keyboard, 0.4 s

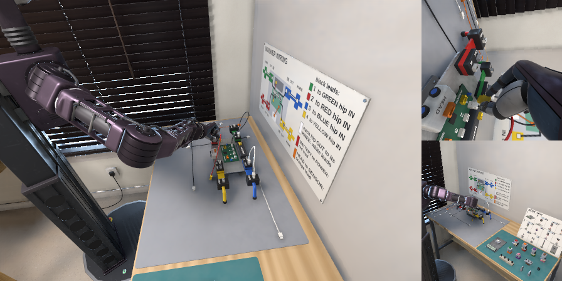R -4 515 699, 66 75 5, 7 -13 99, 4, tips 13 28 105, 13 50 107, 6 38 52, -8 36 47, -18 35 43. Base. Camera 646, -5 60 80, 100 8 0

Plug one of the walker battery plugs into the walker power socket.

> d16 f18 w6 k4 q9 l5 x4
